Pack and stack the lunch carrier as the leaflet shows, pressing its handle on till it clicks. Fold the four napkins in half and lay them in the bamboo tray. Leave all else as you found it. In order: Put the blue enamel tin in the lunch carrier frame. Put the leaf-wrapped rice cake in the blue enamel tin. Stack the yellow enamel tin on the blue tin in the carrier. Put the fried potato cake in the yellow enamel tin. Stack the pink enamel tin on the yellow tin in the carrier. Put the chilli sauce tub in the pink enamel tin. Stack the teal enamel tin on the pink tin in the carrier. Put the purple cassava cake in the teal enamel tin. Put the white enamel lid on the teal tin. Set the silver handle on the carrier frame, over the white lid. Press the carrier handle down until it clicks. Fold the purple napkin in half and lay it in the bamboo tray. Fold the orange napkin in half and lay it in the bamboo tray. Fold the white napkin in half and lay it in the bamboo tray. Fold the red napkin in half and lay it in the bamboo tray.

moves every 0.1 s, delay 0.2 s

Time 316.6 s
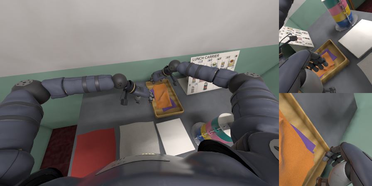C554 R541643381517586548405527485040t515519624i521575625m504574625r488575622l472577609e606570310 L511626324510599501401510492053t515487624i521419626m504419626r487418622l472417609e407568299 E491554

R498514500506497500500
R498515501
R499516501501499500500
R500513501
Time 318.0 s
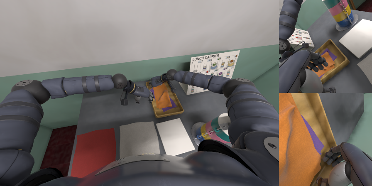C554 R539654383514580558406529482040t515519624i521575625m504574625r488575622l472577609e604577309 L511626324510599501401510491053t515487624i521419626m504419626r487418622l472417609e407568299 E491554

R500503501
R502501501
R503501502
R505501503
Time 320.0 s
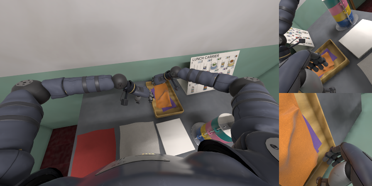C554 R543648383514580559406529482040t515519624i521574625m504574625r488575622l472577609e609573307 L511627324510599501401510491053t515487624i521419626m504419626r487418622l472417609e407569299 E491554

hold
R500498500 L500499500
R500494500e500493501 L500494500e500494500
R500488500e500486501 L500488500e500487500
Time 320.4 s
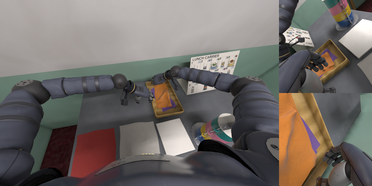C554 R543647382514580558406529482040t515519624i521574625m504574625r488575622l472577609e609572307 L511627323510599501401510491053t515487624i521419626m504419626r487418622l472417609e407568299 E491554

R500483499e500482500 L500483499e500482500
R500478499e500479500 L500478499e500479500
R500473499e501476500 L500473499e500476500
R500473500e501476500 L499473500e500475500
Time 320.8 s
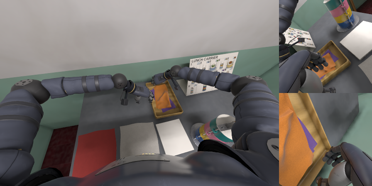C554 R543646382514580559406529482040t515519624i521574625m504574625r488575622l472577609e609572307 L511626324510599501401510491053t515487624i521419626m504419626r487418622l472417609e407568299 E491554

R500477500e500478500 L499477500e500477500
R500478500e500478500 L500478500e500478500
R499478500e500478500 L500478500e501478500
R500478500e500478500 L500478500e501478500
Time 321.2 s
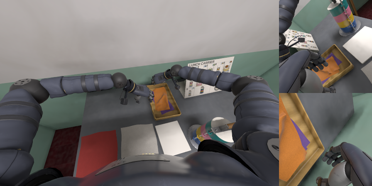C554 R543645382514580559406529482040t515519624i521574625m504574625r488575622l472577609e609571307 L511625324510599501401510491053t515487624i521419626m504419626r487418622l472417609e407567299 E491554

R500477500e500477500 L500478500e500478500
R500478500e500478500 L500478500e500478500
R500478500e500478500 L500478500e500478500
R500478500e500478500 L500478499e500478500
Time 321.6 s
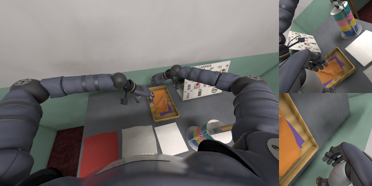C554 R543645382514580559406529482040t515519624i521574625m504574625r488575622l472577609e609570307 L511625324510599501401510491053t515487624i521419626m504419626r487418622l472417609e407566299 E491554

R500477500e500478500 L500478499e500478500
R500479499e500478500 L500479500e500479500
R500480499e500479500 L500479500e501479500
R500482500e499480501 L500482500e501480500
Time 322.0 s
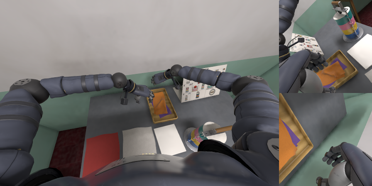C554 R543645382514580558406529482040t515519624i521574625m504574625r488575622l472577609e609571307 L511625323510599501401510491053t515487624i521419626m504419626r487418622l472417609e407567299 E491554

R500487500e498484501 L500487500e501484500
R499493500 L500494500
hold
R500500500
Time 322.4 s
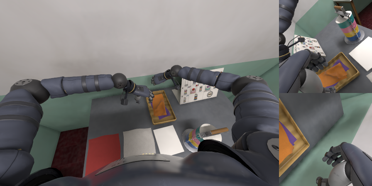C554 R543647382514580559406529482040t515519624i521574625m504574625r488575622l472577609e609572307 L511626324510599501401510491053t515487624i521419626m504419626r487418622l472417609e407568299 E491554

hold
hold
R500499499 L500499499
R498500497499500500500 L499501497
